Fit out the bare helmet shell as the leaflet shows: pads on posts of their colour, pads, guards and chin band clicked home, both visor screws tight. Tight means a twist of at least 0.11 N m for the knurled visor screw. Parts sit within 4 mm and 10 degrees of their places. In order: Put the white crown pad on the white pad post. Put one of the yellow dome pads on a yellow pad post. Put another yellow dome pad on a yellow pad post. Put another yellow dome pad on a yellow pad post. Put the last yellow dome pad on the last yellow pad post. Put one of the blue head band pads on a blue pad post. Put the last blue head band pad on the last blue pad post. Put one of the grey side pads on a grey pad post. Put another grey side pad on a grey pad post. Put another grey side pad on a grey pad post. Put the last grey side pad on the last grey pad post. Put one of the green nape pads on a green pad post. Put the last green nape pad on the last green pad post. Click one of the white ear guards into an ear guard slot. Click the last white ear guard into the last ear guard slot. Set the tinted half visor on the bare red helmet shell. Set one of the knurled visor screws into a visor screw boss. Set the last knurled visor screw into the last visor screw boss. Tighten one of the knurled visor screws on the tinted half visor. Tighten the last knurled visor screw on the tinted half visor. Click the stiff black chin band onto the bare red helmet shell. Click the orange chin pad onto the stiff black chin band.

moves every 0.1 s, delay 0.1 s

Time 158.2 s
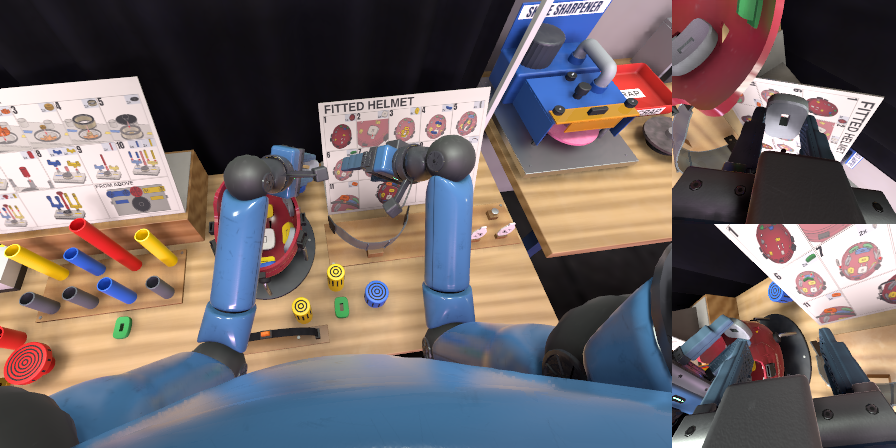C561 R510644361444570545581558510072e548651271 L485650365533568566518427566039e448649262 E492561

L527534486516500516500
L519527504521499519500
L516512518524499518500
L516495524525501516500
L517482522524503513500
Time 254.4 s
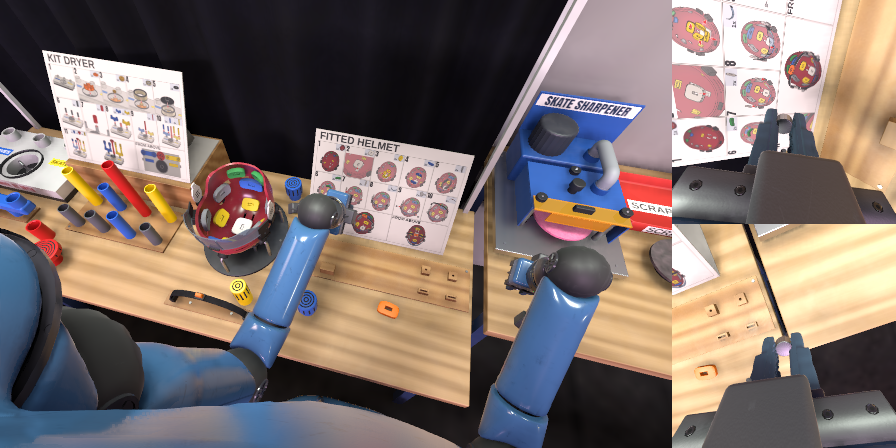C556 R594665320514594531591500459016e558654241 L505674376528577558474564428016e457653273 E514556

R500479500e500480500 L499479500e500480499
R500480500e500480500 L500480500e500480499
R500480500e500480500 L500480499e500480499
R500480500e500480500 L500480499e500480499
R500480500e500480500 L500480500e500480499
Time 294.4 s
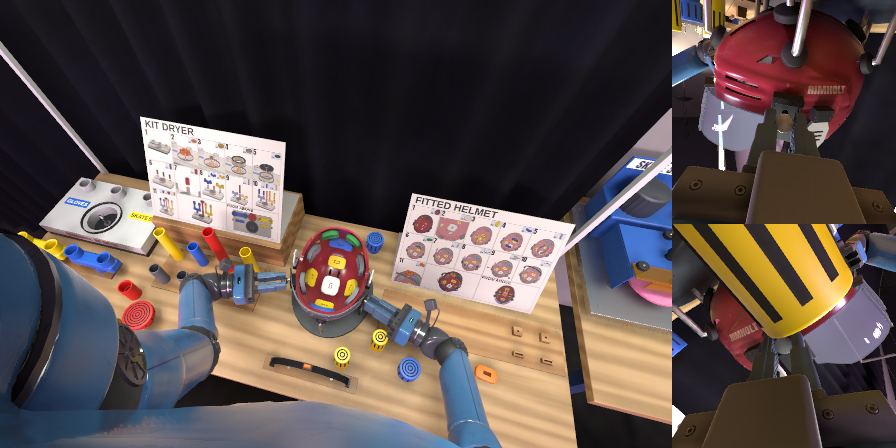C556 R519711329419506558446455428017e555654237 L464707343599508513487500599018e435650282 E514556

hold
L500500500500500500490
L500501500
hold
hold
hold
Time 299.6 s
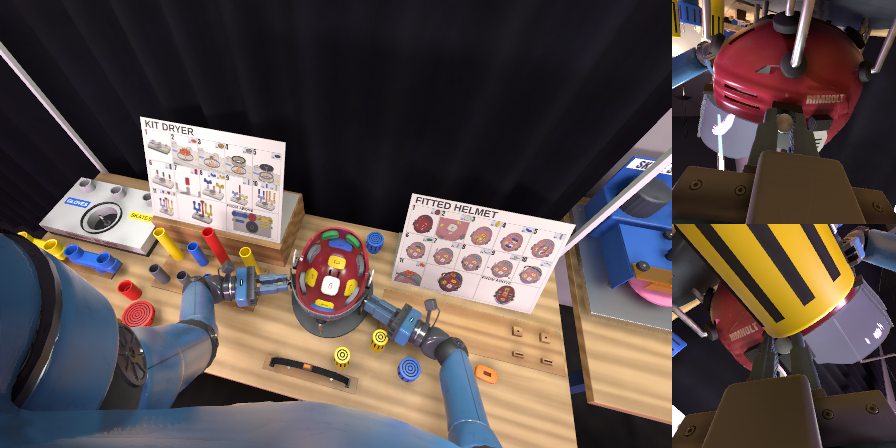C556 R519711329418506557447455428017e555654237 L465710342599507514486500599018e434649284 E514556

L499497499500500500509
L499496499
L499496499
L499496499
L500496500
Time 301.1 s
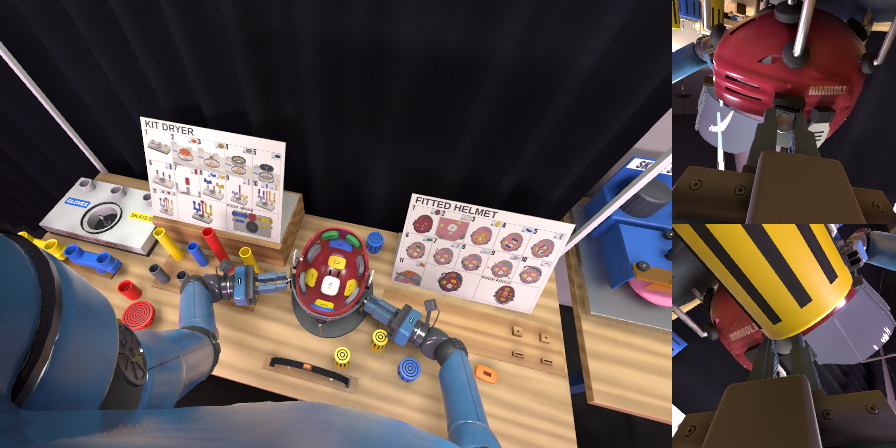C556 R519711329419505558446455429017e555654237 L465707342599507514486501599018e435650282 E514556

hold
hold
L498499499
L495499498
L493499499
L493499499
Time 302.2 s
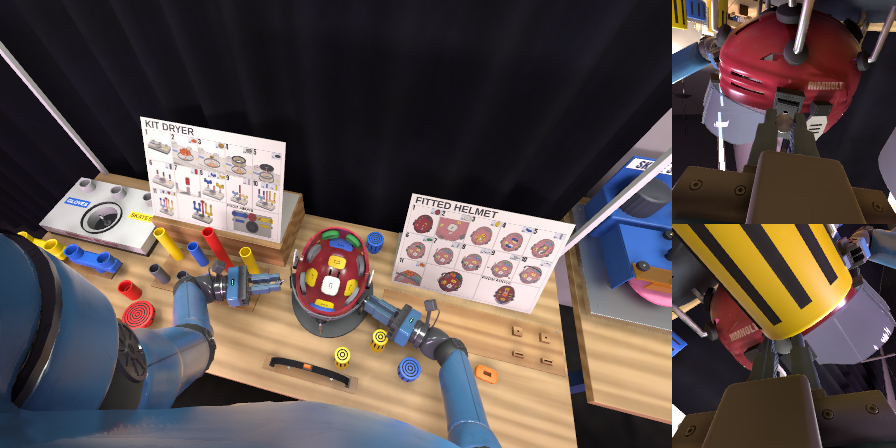C556 R519711329419505558446455429017e555654237 L460707342599507514486501599017e433649283 E514556

hold
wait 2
L499505501
L499509501501501500500
L499506501501501501500
hold
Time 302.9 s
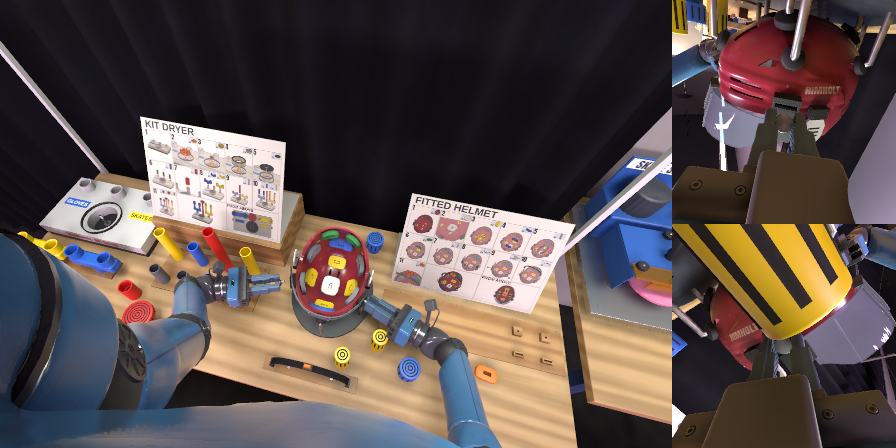C556 R519711329419505558446455429017e555654237 L460709342599506513487500599017e431647287 E514556

hold
hold
L504499499
L507499500
L508500500
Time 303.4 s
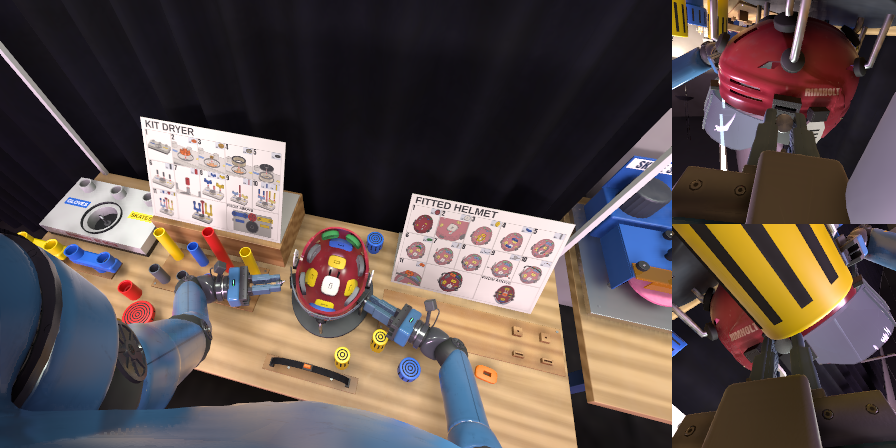C556 R519711329419505558446455429017e555654237 L461709342599507513487500599017e431648286 E514556

L506500501
L505500501
L504500501
L504500500
L504500500
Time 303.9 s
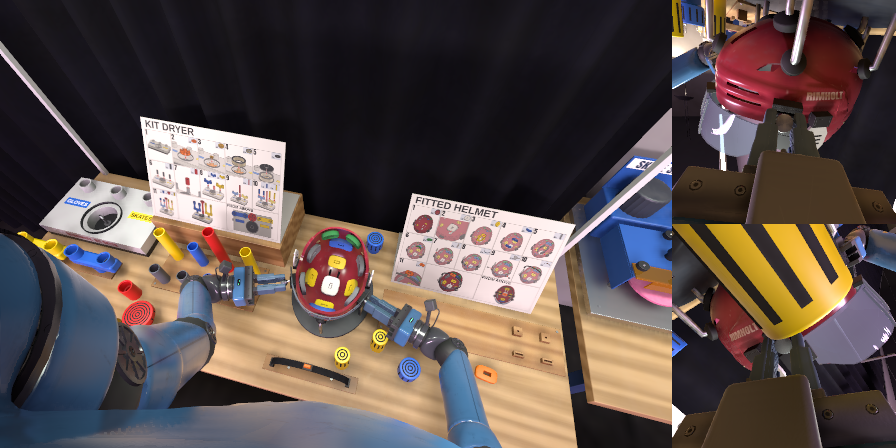C556 R519711329419505558446455429017e555654237 L464709342599507513487500599017e433648285 E514556

L503500500
L503501500
hold
hold
L500500499500500500500
L496499498
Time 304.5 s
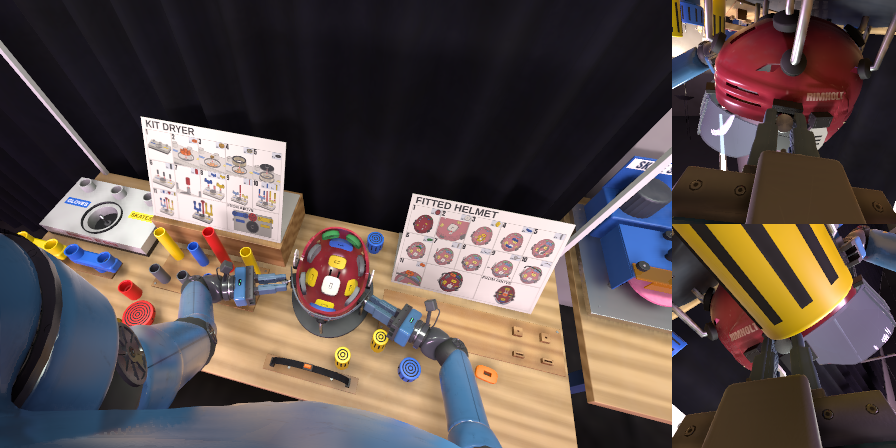C556 R520711329419505558446455429017e555654237 L464709343599507513487500599017e434648285 E514556

L493498498
L492499499
L492499500
L493499499
hold
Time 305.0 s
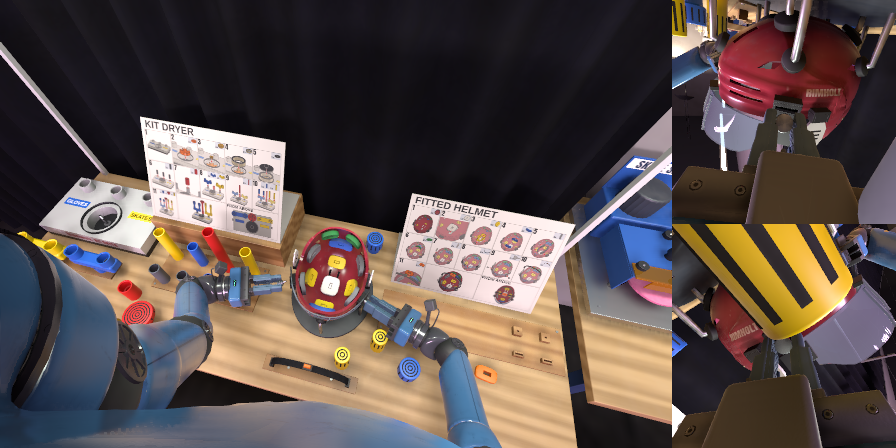C556 R519711329419506558446455429017e555654237 L461709342599507513487500599017e432648286 E514556

hold
hold
L500500501
L500501501
hold
hold
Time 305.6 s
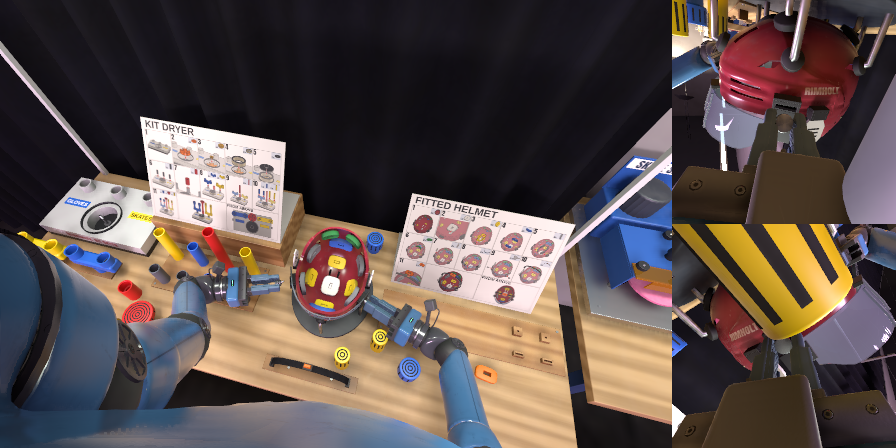C556 R519711329419505558446455429017e555654237 L460709342599507513487500599017e431647287 E514556

hold
L505502500
L508503501
L508502501
L506501501
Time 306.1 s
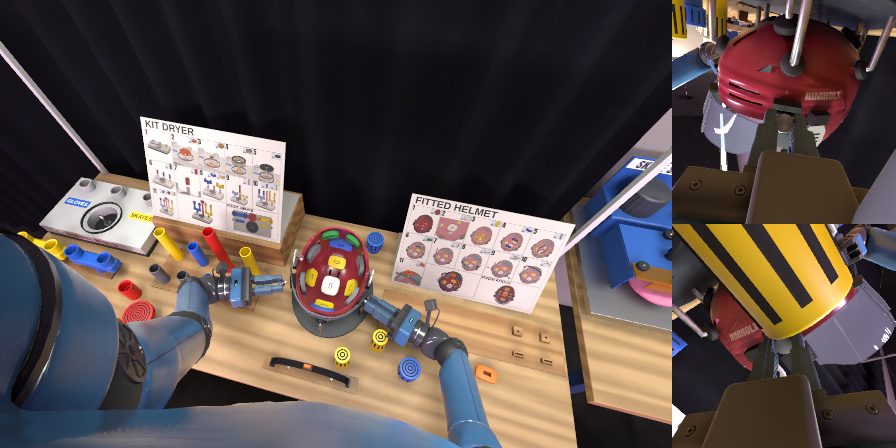C556 R519711329419505558446455429017e555654237 L462710342599507513487500599017e431647288 E514556

L505500500
L505500500
L504500500
L503500500
L504500500
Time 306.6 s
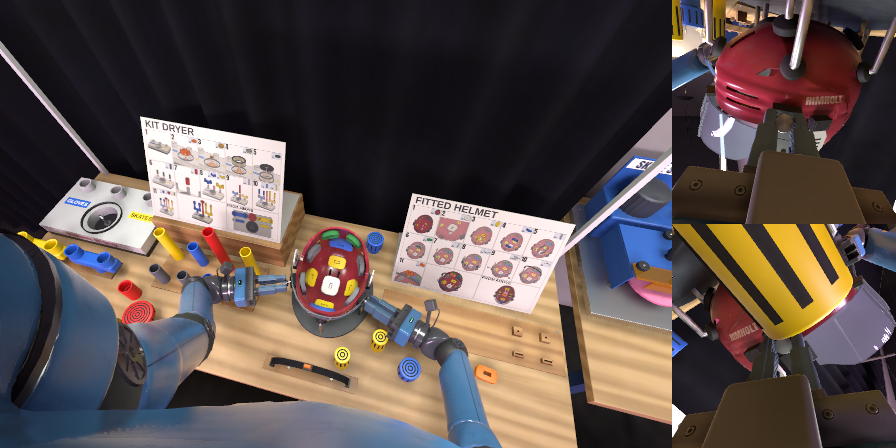C556 R519711329419505558446455429017e555654237 L464710342599507513487500599017e432648287 E514556

L504500500499500500500
hold
hold
R499500500499500499500 L499500499
L496499499
R500499500 L493499499
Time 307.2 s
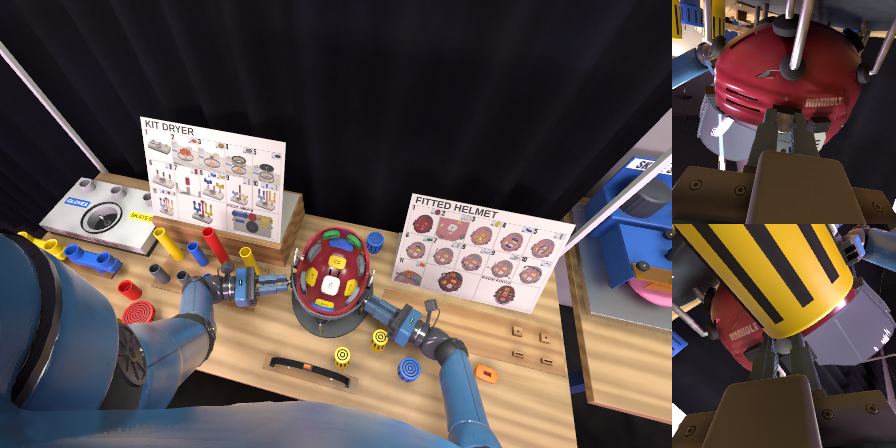C556 R519711329419506558446455429017e555654237 L464710342599507513487501599017e432648287 E514556

L492499499
L493499499
R501500500 L494499499
L496499499
hold
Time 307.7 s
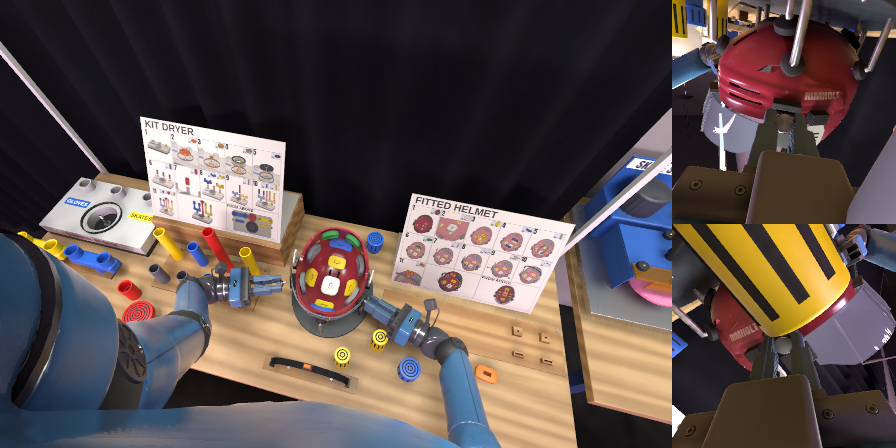C556 R519711329419507558446455429017e555654237 L461710342599507513487501599017e430647288 E514556

L500500500
hold
hold
L500498500
L499497500501500500500
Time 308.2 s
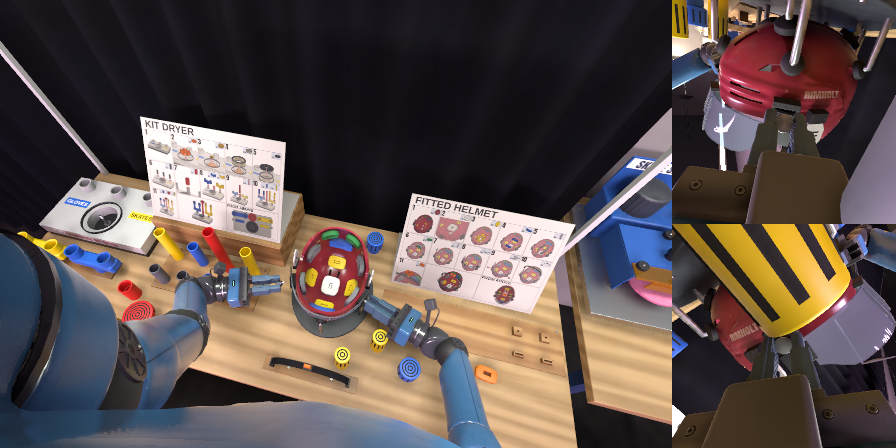C556 R519711329419507558446455429017e555654237 L460710342599507513487500599017e430647288 E514556

hold
hold
hold
L504500500
L508501500
L509501500
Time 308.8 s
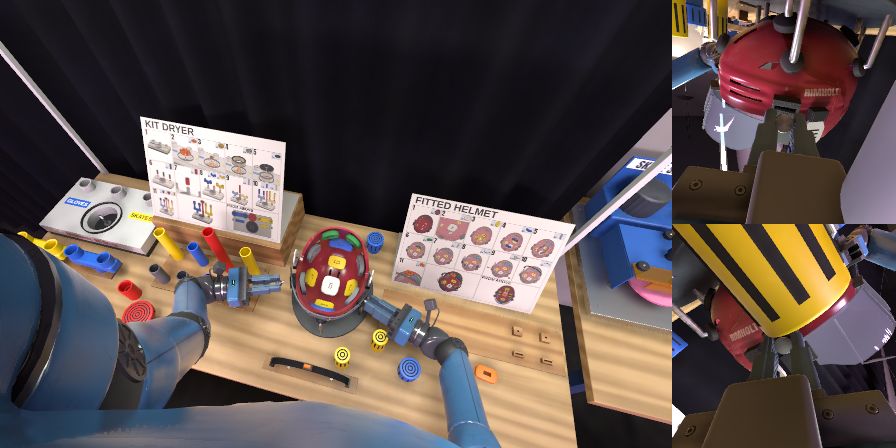C556 R519711329419507558446455429017e555654237 L461709342599507513487500599017e431647287 E514556

L507501500
L505501500
L504500500
L504500500
L504500501
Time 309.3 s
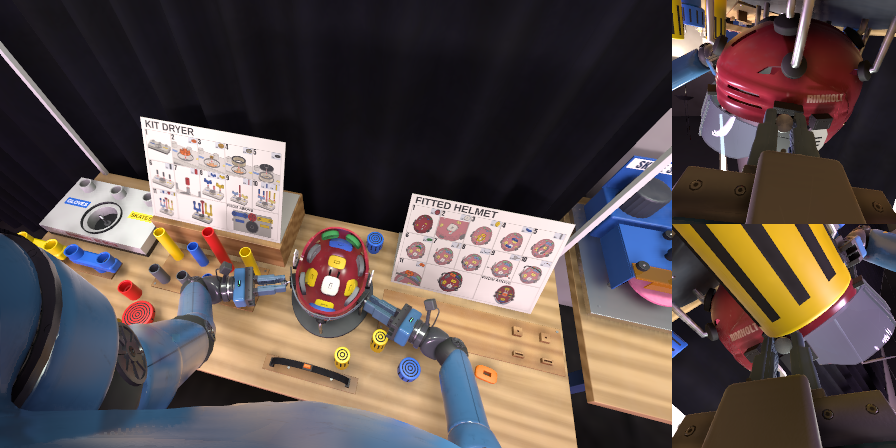C556 R519711329419507558446455429017e555654237 L464710342599507513487500599017e433648286 E514556

L504500501499500500500
L505500500
hold
hold
L504501500
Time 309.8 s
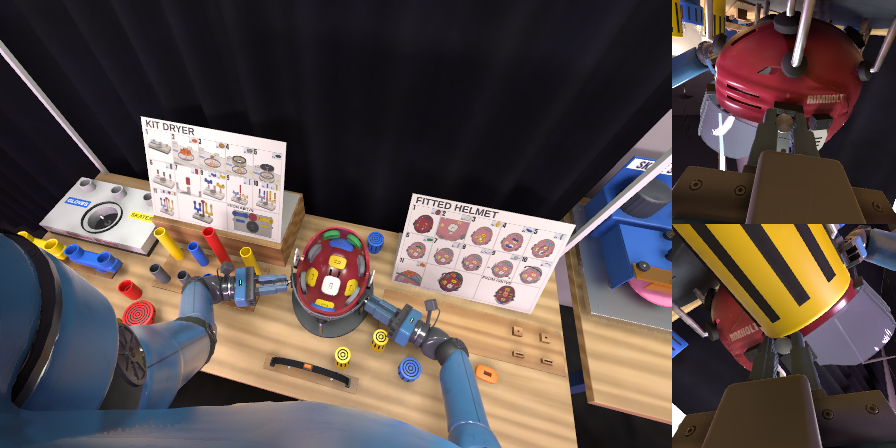C556 R520711329419506558446455429017e555654237 L465710342599507513487500599018e434648286 E514556

hold
hold
L500500500
L496499499500500500500
L493498499
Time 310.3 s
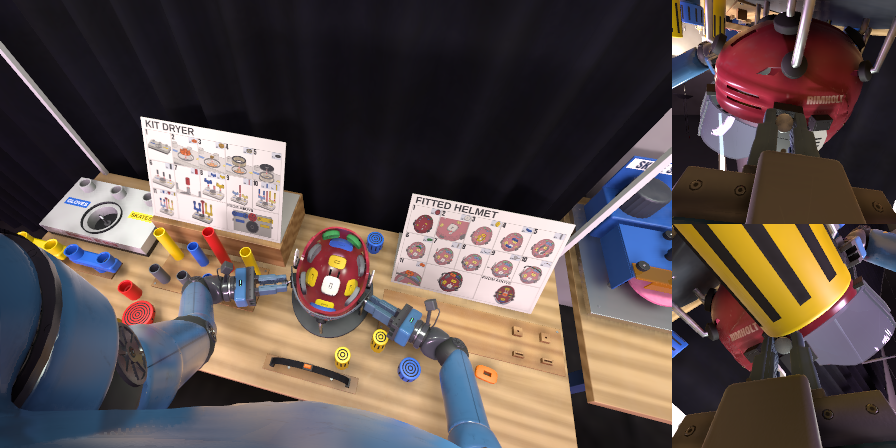C556 R520711329419507558446455429017e555654237 L465710342599507513487501599018e433648286 E514556

L492499499
L492499499
L493499499
hold
hold
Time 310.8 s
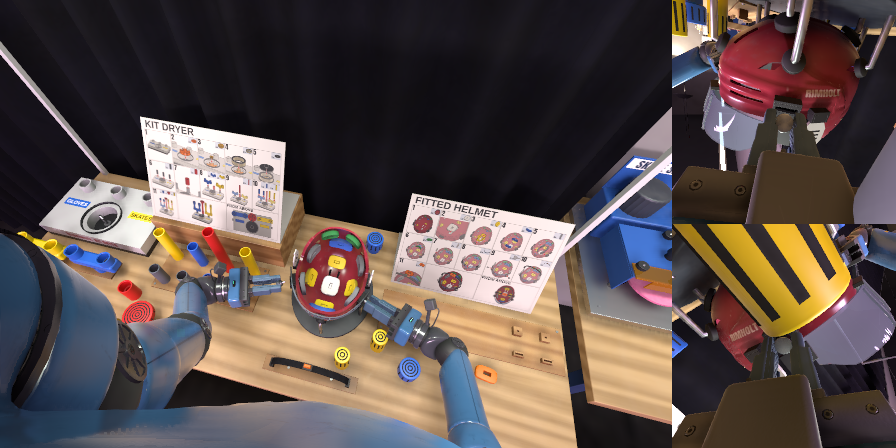C556 R519711329419507558446455429017e555654237 L460709342599506513486500599018e431647287 E514556

L500500500
hold
hold
L500500501
L500500501500500501500
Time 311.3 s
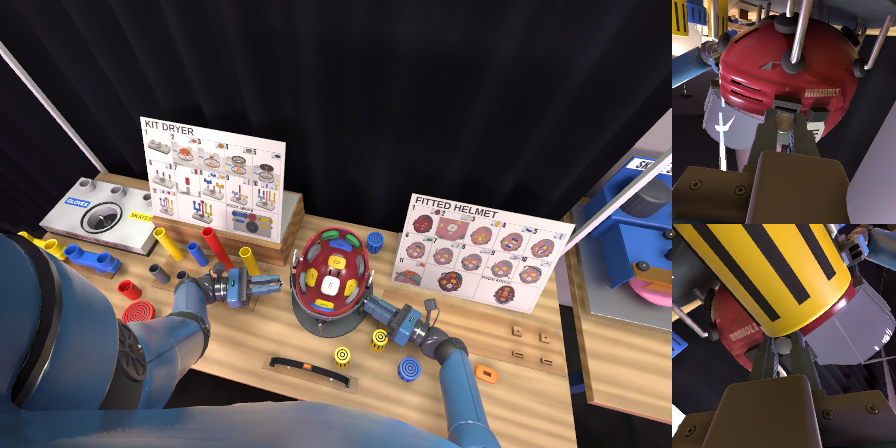C556 R519711329419507558446455429017e555654237 L460709342599506513487500599018e430647287 E514556

L501500501501500501500
L501500500
hold
hold
L504501501
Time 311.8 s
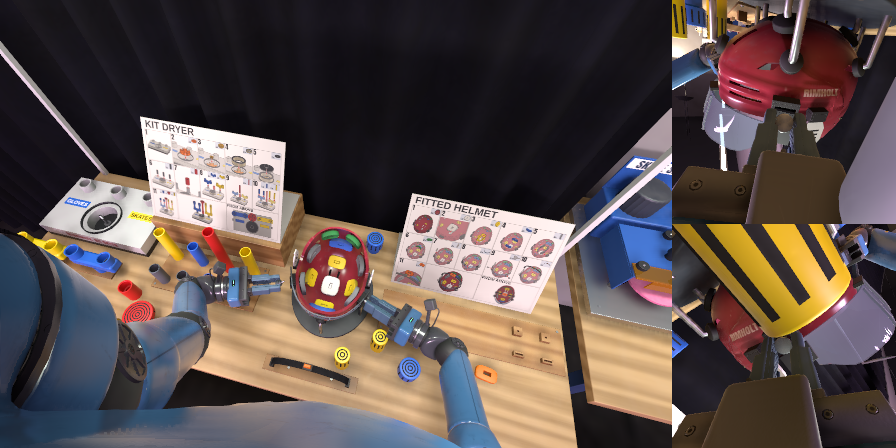C556 R519711329419507558446455429017e555654237 L460710342599507513487499599018e430647287 E514556

L507501502499500500500
L508501502
L506501501
L505500501
L504500500
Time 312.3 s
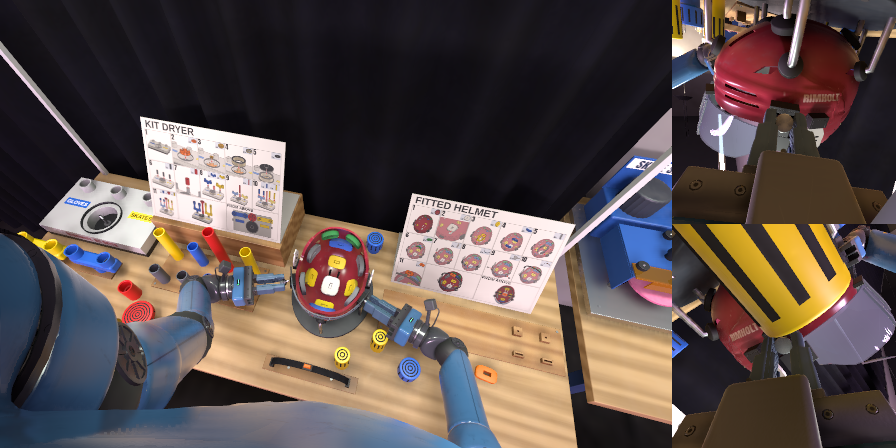C556 R519711329419507558446455429017e555654237 L463710343599507513487500599018e432647288 E514556

L504500500
L504500500
L504500500
L504500500
hold
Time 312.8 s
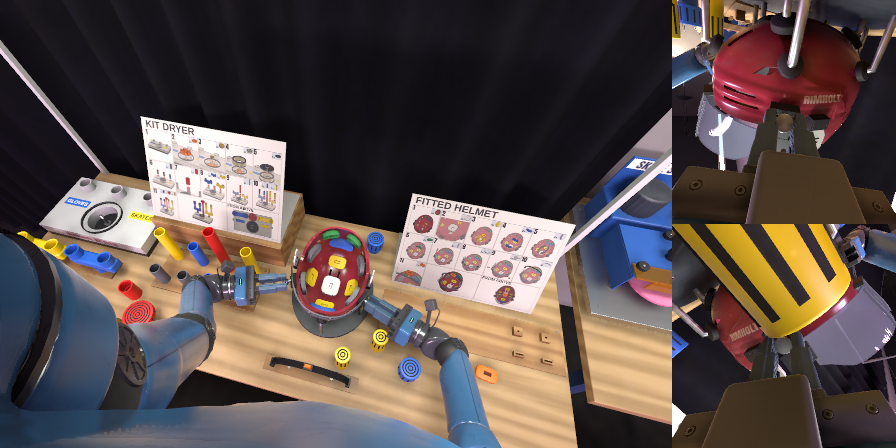C556 R520711329419506558446455429017e555654237 L465710343599507513487500599018e433648287 E514556

L504501500
hold
hold
L499500499500500500500
L495499499
L493499499
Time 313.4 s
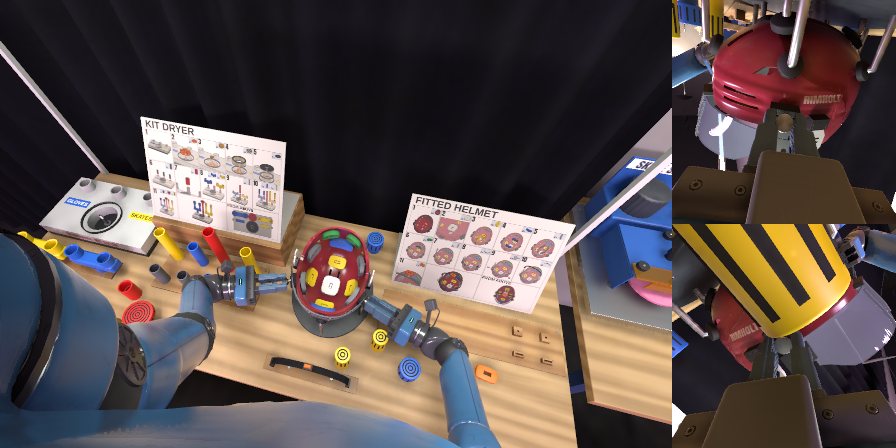C556 R519711329419507558446455429017e555654237 L464710343599507513487500599018e432647287 E514556

L492499499
L492499499
L493499499
hold
hold
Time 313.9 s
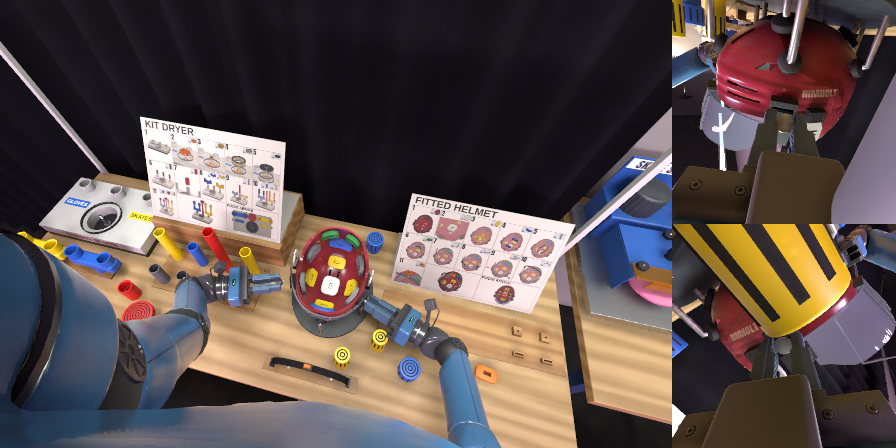C556 R519711329419507558446455429017e555654237 L460710343599507514486500599018e430646289 E514556

hold
L501500499
L501500498
hold
L500500499501500501500
hold
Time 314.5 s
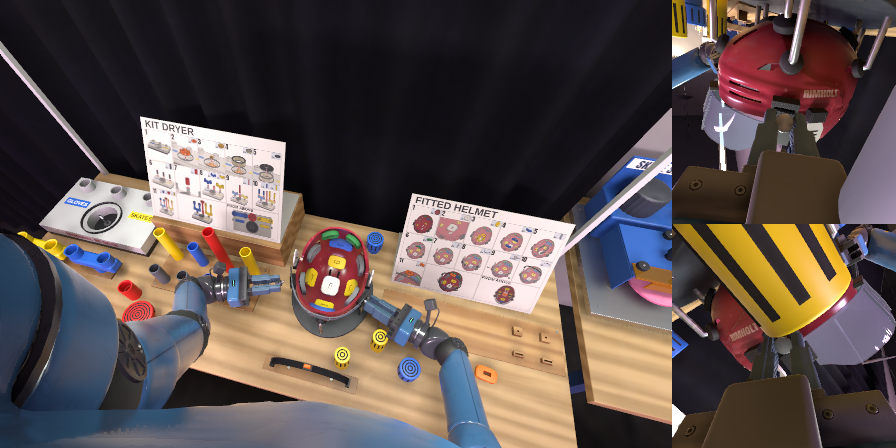C556 R519711329419507558446455429017e555654237 L460710342599507513487500599018e430647288 E514556

L501500500500500500500
hold
L500499500
hold
hold
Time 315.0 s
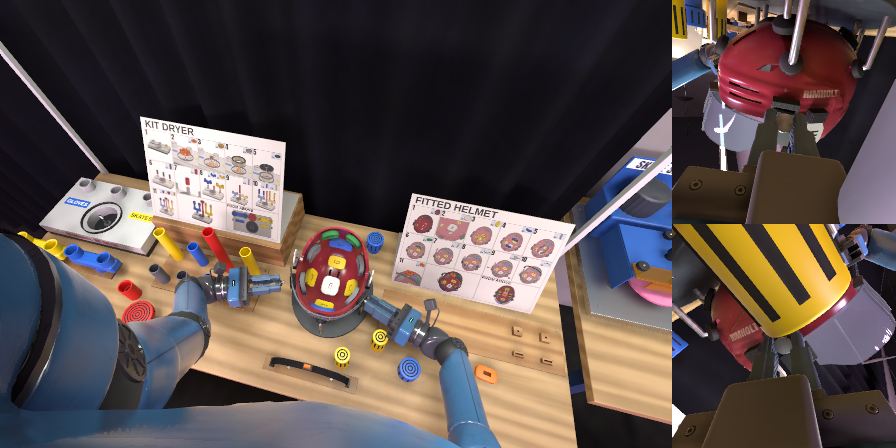C556 R519711329419507558446455429017e555654237 L460710342599507513487499599018e430647287 E514556

L501491501
L502482501
L504477499
L504474500
L505474501
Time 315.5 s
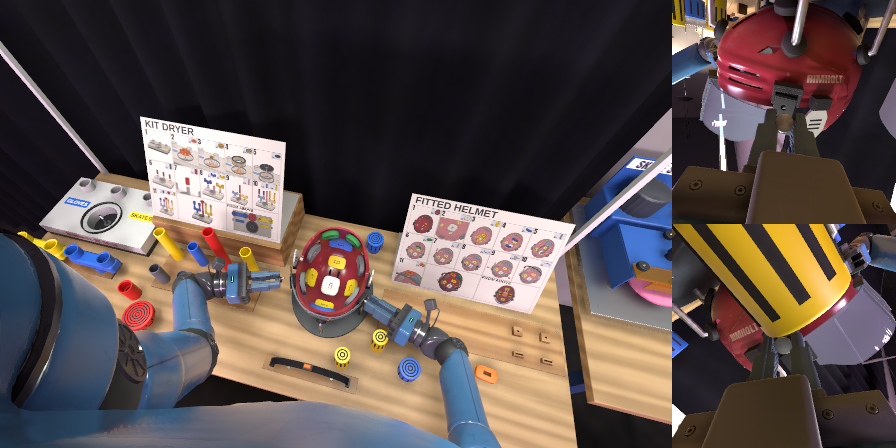C556 R519711329419507558446455429017e555654237 L461703342599508513487499599018e435650279 E514556

L507476501
L513480502
L517485502
L518496502
L517505502
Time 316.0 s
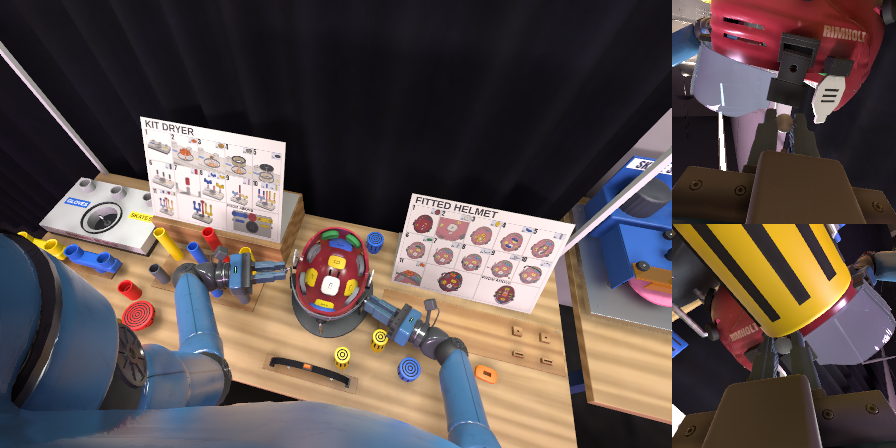C556 R519711329419507558446455429017e555654237 L467692343599508513487499599018e442653271 E514556

L510510501
L504512500499500500500
L505510500
hold
L507504499500499501500
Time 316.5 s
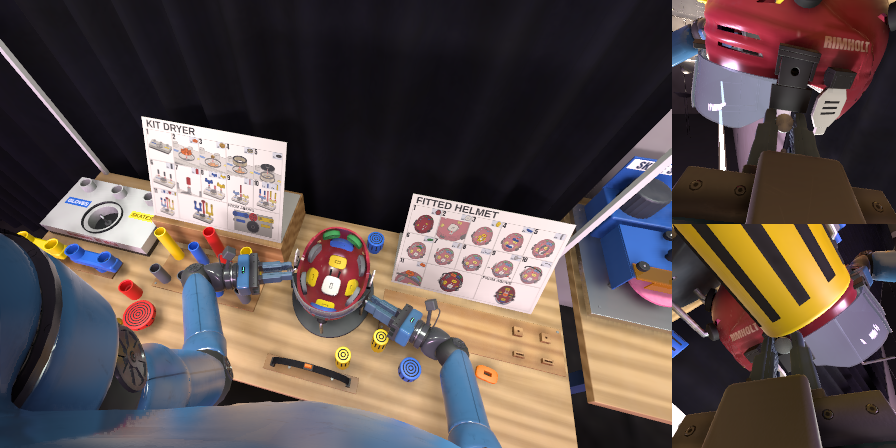C556 R520711329419507558445455429017e556654237 L470694344599506513487500599018e442653273 E514556

hold
L506503500
L500499499
L493496498500500502500
L486498498500500505500
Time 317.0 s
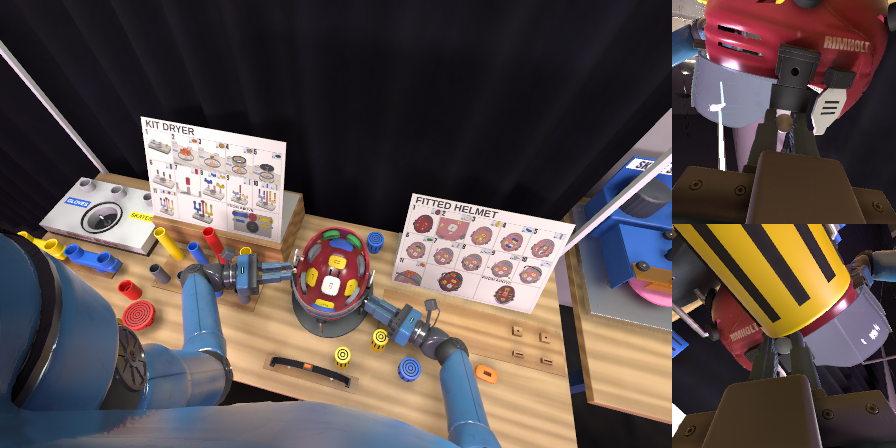C556 R520711329419507558446455429017e555654237 L469694344599507513487500599018e442653272 E514556

L482504497499500509500
L482510497498500514500
L486513497497500517500
L493515498497500517500
L498517499498500517500
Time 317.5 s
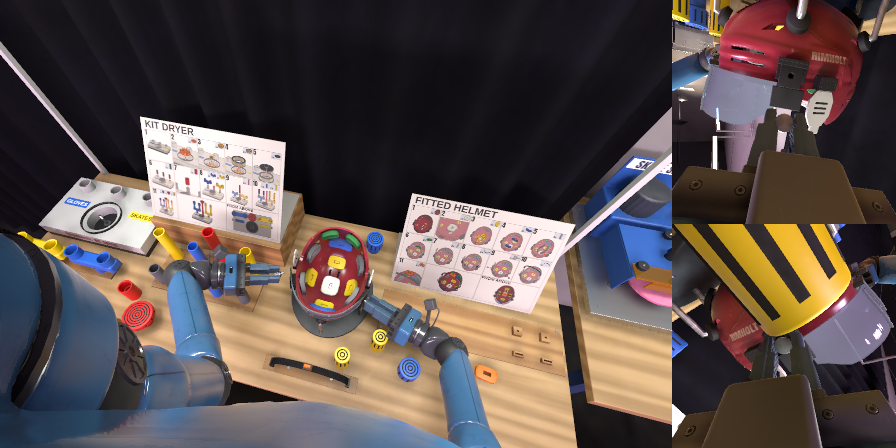C556 R519711329419507558446455429017e555654237 L461697342595527513487500599018e442653269 E514556

L500518500498500518500
L500517500498500518500
L500514500498500515500
L500510500499500511500
L500506499499500506500
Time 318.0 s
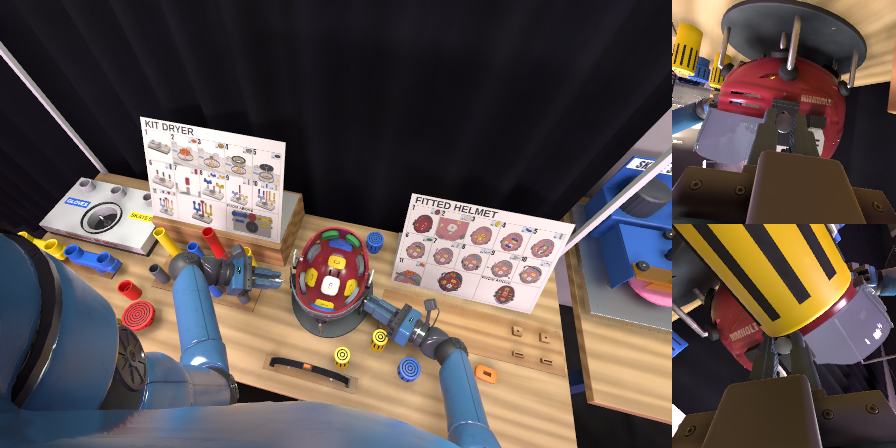C556 R519711329419507558446455429017e555654237 L460706342582557511487500599018e445654265 E514556

hold
hold
L502499502500499500500
L505499503500499501500
L506500502
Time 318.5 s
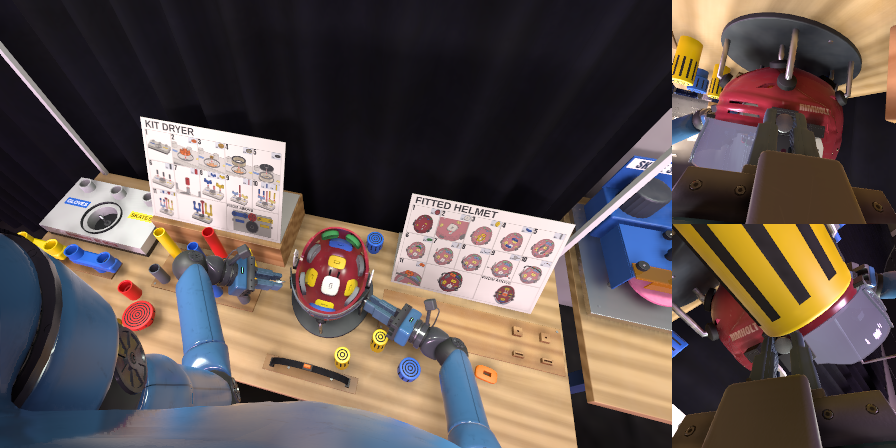C556 R519711329419507558446455429017e555654237 L460708342578561511486500599018e446654264 E514556

L506500501
L505500500
L504500500
L504500501
L504500501
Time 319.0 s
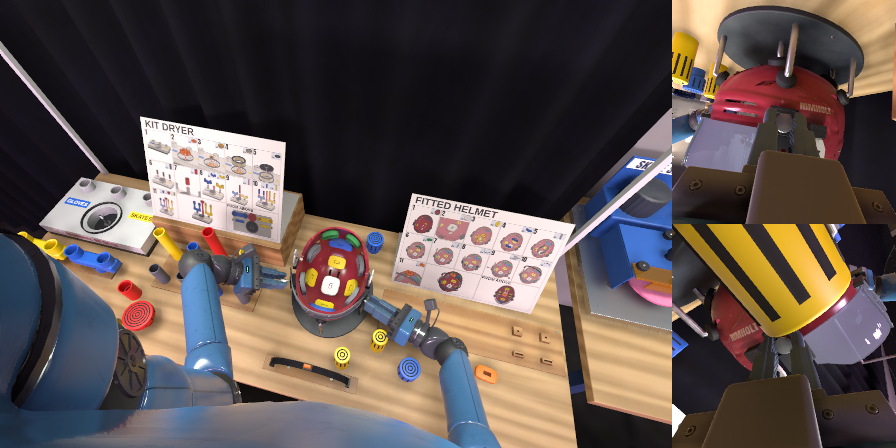C556 R519711329419506558446455429017e555654237 L463708343578562511486500599018e446654264 E514556

L504500500
L503500500
L502499500
L502499500
L502500500
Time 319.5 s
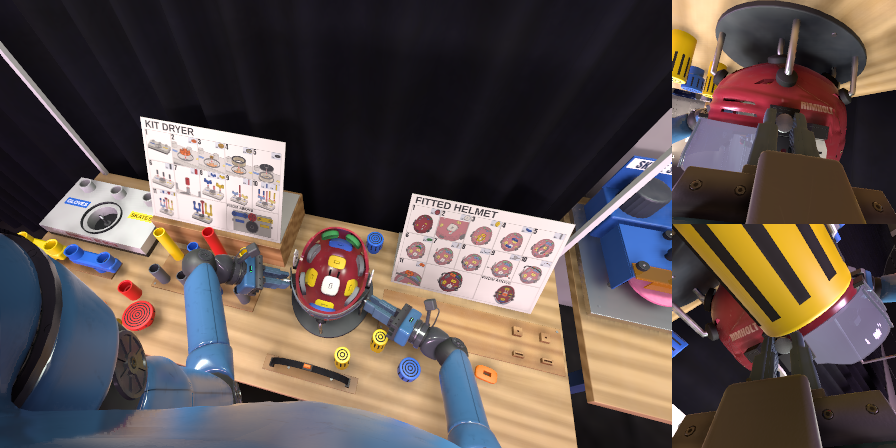C556 R519711329419506558446455429017e555654237 L465708343578562511486500599018e446654263 E514556

hold
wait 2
L501500500
L502500500
L503500500
L503500500505500501500
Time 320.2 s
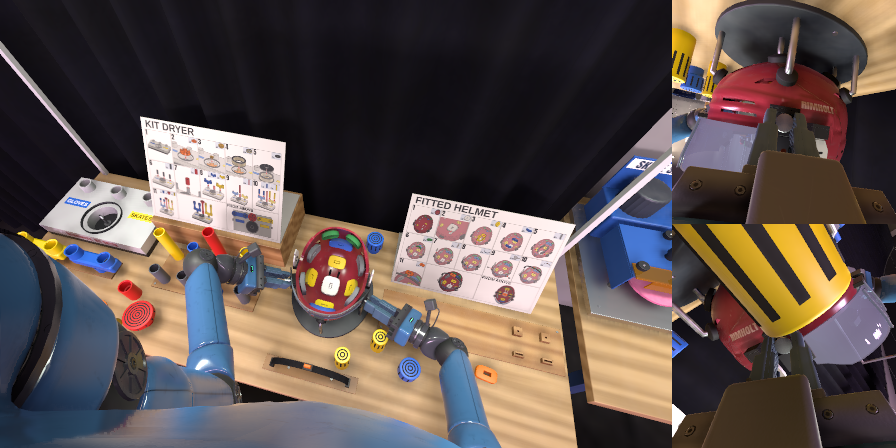C556 R519711329419506558446455429017e555654237 L466708343578562511486500599018e447654263 E514556

L503500500511501502500
L503500500514501502500
L503500500514501502500
L503501500513501502500
L503501500513501501500
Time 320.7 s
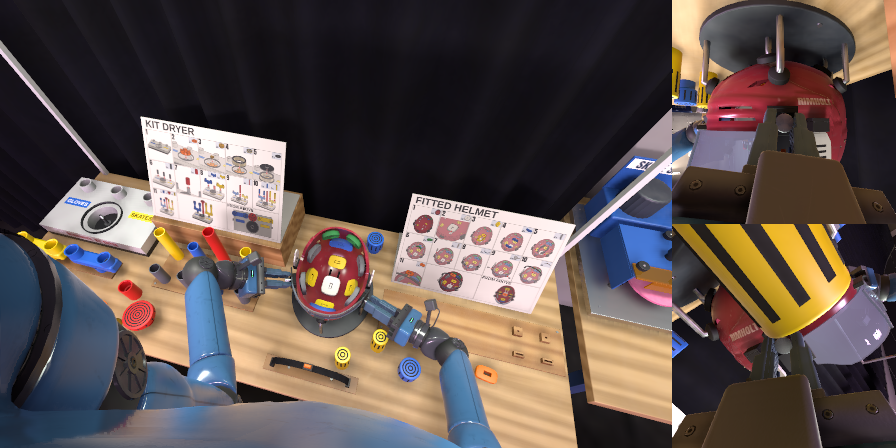C556 R520711329419506558446455429017e555654237 L466708343576561522488481597018e449654258 E514556

L501501499508501501500
L499501500503500501500
L498501499
L497500499
hold
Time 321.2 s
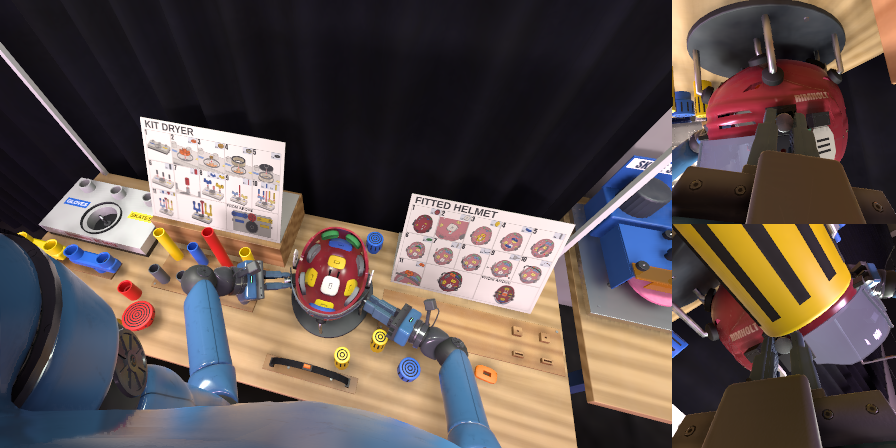C556 R519711329419507558446455429017e555654237 L465708343576559528489470595018e450654255 E514556

hold
R501500500500500501513 L498500500500500501513
hold
hold
hold
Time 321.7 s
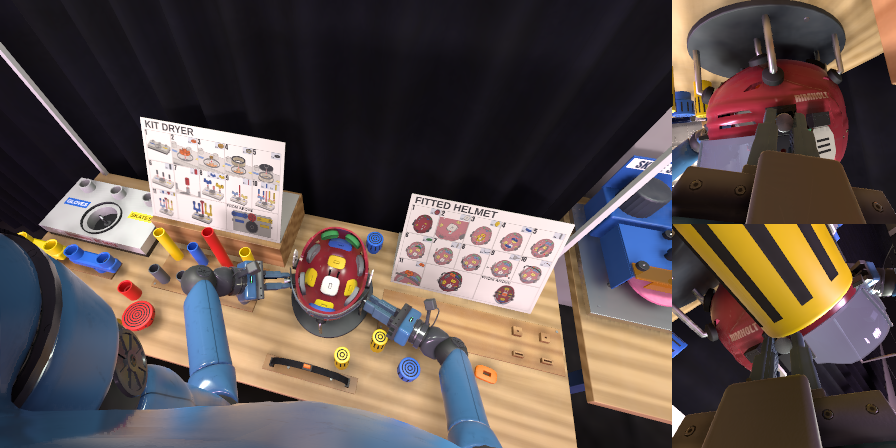C556 R519711329418506557447455429017e555654238 L465708343576559528489470595018e449654255 E514556

hold
hold
R500500499510500493500 L500500500495500496500
R499501499527499481500 L501499500487501488500
R498501499538497473500 L501499500481501483500
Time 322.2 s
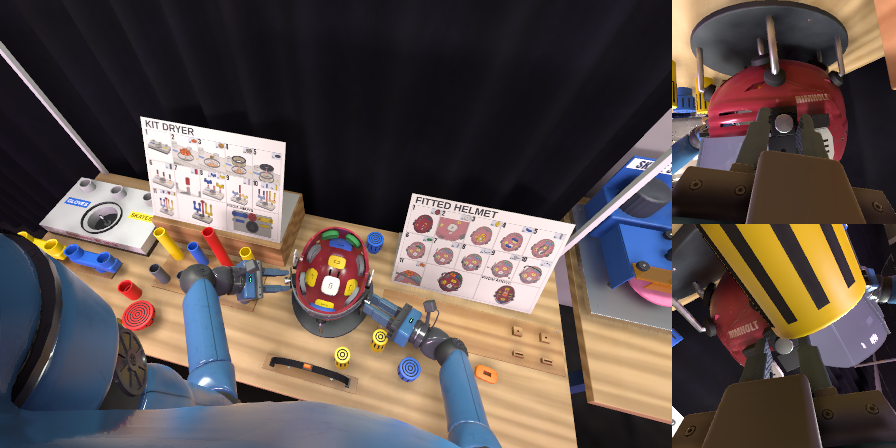C556 R519711329419506558443468424030e555654237 L465708343579557524488476596031e449654256 E514556

R499502500541497471500 L499500500478500482500
R499502501542497470500 L498499501478499482500
R499501500542497470500 L499499500479497483500
R500500500542497470500 L499499499480496483500
R501500499542496471500 L500499499480495483500
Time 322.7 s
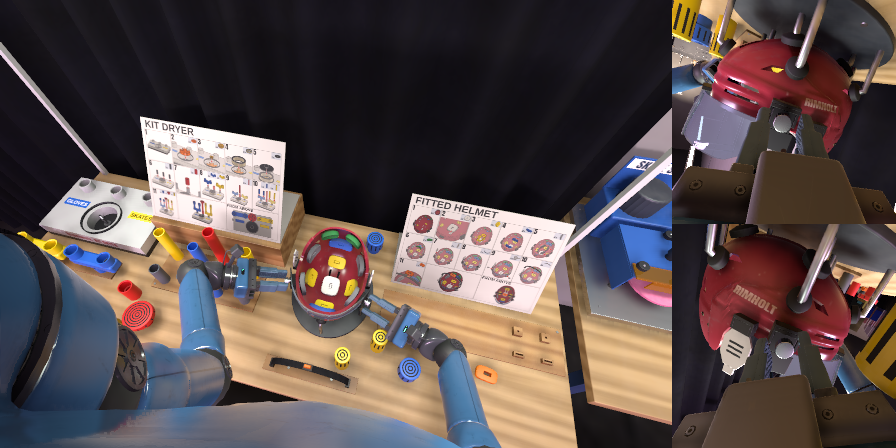C556 R519712329419506558456560433030e555654237 L465708343594532508484521597031e441653273 E514556

R500499499542496471500 L500499500479493484500
R500499500542497470500 L500500500479492484500
R500500500542497470500 L501500500479492487500
R500500500542497471500 L501500500478494492500
R500500500542497471500 L501501500478497495500
